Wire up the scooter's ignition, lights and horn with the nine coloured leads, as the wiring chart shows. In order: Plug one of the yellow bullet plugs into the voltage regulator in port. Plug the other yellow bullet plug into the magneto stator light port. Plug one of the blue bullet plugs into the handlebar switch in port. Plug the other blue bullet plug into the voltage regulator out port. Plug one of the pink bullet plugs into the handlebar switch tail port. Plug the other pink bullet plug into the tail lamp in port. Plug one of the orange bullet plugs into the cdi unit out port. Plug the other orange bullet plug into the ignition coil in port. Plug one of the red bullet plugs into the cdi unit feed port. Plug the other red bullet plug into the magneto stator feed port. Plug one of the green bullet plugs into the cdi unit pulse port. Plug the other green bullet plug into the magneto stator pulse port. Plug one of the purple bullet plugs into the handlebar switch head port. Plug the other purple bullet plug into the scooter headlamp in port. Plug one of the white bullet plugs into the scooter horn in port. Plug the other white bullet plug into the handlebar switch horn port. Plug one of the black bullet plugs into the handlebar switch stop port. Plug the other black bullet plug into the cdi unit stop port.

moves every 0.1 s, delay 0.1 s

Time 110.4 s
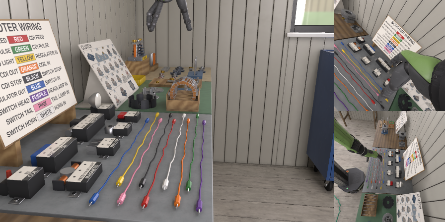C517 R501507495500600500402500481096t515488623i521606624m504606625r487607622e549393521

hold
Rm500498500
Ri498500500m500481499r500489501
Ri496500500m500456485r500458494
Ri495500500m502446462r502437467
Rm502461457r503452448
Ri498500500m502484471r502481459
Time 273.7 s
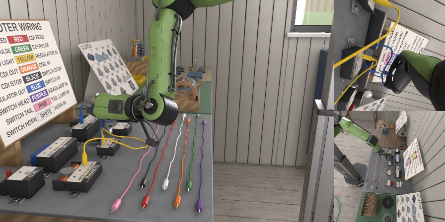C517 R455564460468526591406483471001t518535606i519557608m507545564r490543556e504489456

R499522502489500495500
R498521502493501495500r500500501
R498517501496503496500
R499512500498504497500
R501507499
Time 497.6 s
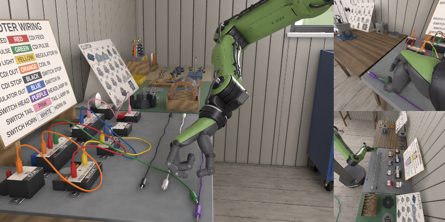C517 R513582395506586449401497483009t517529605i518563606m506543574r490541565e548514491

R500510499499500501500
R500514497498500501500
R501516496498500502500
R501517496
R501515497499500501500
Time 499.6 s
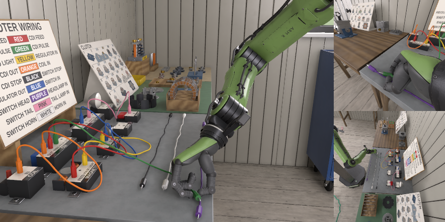C517 R513592393504584446402494483004t518530605i519554609m507543575r490541566e561530489

Rt500509498i502491495m500500497r500500497
R498502499i502489494m500500497r500500497
R498499499t499507497m500500497r500500497
R498495499t499508496i501488493m500500497r500500497
R499489499
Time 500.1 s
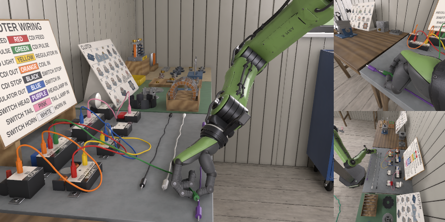C517 R513592393504584446402494483000t520534606i519555609m507544570r490541562e561530489

R500483500501500499500t499507496i502489494m500500497r500501497
R501476500t499504498i502491496m500500497
R500473500502500499500t499503498i501492496m500500497r500501497
R500482500m500501498r500501498
Rm500501498
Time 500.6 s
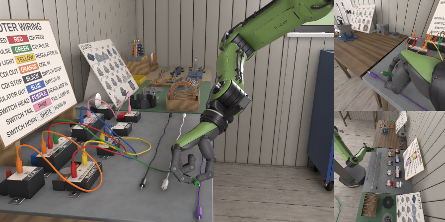C517 R513582393505585448402496483001t518534607i520555610m507544565r490542557e550518491

hold
hold
hold
R496497501503500503500
R492493503507499506500
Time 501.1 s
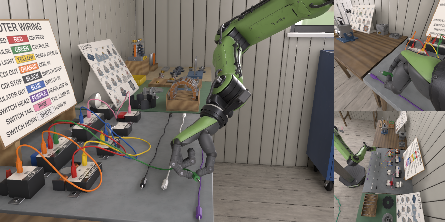C517 R513581393505586449402496483001t518534607i519555609m507545563r490543556e548515491

R490489505511499508500
R489487507513499510500
R487485508514500511500
R486484509514500511500
R486483509515500511500
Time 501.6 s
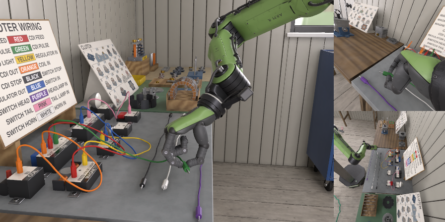C517 R507575397492594466403485480001t518534607i519555609m507545563r490543556e543511489

R486483510515500511500
R486482510515500511500
R485481511515500510500
R485480511516501510500t499503498
R485480512516501510500
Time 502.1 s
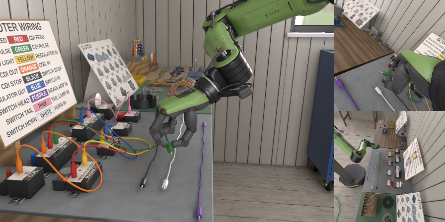C517 R498566403473596492408472474001t518534607i519555609m507545563r490543556e538506486

R485479513516501509500
R484477513516502509500
R485477513516503508500
R485477514517503507500t500504497
R484476515517503507500t500505497i502491495
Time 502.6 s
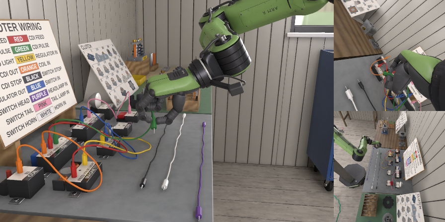C517 R490555411458588521412466467001t517533607i519555609m507545563r490543556e535506483

R484475516517503506500t500506496i502490494
R484474516518503506500t500505497i501491495
R485474517518504505500t500506496i500490494
R485474517517504504500t500505496i500491495m500501499r500501499
R486474516517504503500t500506496
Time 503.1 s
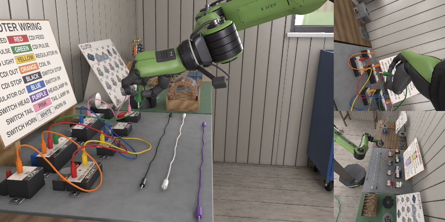C517 R481541421451572550413468461001t517533607i521554609m507545563r490543556e532503480

R488476515515504502500t500507495i499490494
R489479513513504501500t501508495i500489493
R491483511511504500500t501507496i501489494
R494486509509503500500t500504497i502492496
R497492506t500503497
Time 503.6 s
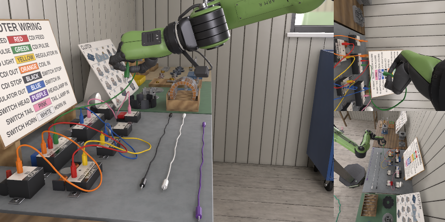C517 R475529429454555570411476460001t517534607i519554609m507546562r490543555e530501478

Ri501493496r500500501
Rm500499501
R500500500500500500500r500499501
hold
hold
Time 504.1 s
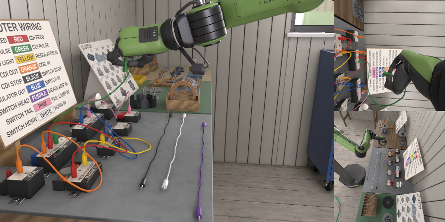C517 R474527430455552573411478461001t517533607i519554609m507545563r490543556e529500478

hold
hold
hold
B500500505
B500500519
R500499499 B500500537
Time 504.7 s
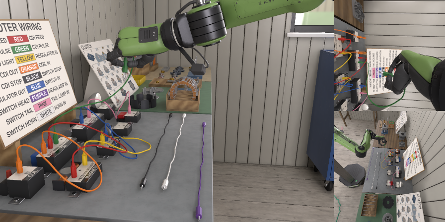C517 R474527429454552572411478460001t517533607i519554609m507545563r490543557e529500477

B500500553
B500500562
R501500498 B500500565
B500500560
B500500551
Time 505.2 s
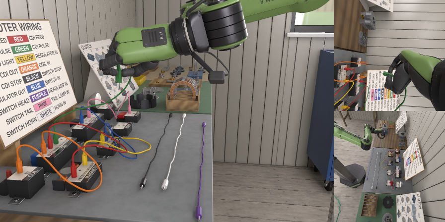C517 R476526393440552561421478442001t517533607i519554609m507545563r490543557e520500455

B500500535
R500500501 B501500517
hold
hold
R500500501
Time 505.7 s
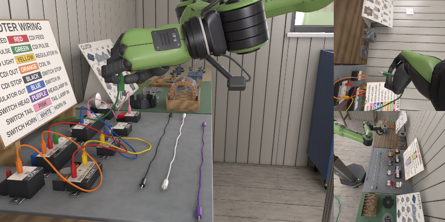C517 R479526379435552556427478436001t517533607i519554609m507545563r490543557e517500441

hold
hold
hold
hold
hold
